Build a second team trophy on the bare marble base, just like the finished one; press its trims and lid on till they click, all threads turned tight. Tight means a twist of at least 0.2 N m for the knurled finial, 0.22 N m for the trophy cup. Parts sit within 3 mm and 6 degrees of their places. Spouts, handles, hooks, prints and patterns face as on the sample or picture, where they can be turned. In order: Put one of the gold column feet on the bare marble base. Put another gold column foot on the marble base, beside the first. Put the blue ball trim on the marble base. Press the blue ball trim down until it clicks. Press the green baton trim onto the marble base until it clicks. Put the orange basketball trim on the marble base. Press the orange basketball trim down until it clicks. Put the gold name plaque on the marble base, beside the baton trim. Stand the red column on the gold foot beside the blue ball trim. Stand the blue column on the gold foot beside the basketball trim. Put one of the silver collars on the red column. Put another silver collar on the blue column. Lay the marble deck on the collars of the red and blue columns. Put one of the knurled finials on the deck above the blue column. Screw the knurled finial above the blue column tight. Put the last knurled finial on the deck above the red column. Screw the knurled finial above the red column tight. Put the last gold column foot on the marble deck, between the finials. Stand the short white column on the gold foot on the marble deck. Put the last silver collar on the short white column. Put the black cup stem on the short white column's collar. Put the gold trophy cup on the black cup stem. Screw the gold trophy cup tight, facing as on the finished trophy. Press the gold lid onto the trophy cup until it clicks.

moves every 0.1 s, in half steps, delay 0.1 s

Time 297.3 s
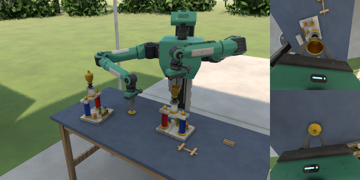C525 R485706624499600500445500417034e427634693 L552642558500600500405500470057e643587582

L503498504500602500500
L503498504500602500500
L505498503500604500500e499522492
L505498503500602500500
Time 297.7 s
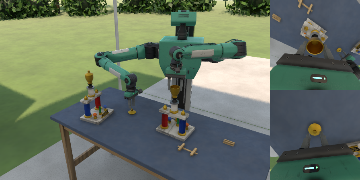C525 R485706624499600500445500417034e427634693 L552642558500600500410500544057e643591581

L505498503502602500500e497518494
L505498503502602500500
L505498503500602500500
L505498503500602500500e497518494
